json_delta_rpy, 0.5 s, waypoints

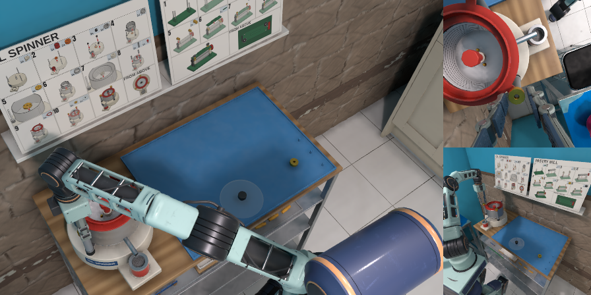R 579 252 245, 0 0 -100, -93 37 0, 36. Base. Camera -3 525 1445, 32 -48 -82, -78 -62 6

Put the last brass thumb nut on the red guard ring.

{"arm": {"position": {"x": -2.2, "y": -6.9, "z": 55.1}, "rotation": {"roll": -1.4, "pitch": 0.8, "yaw": 6.7}}, "base": {"forward": -0.4, "left": 0.1, "turn_left": 0.0}}
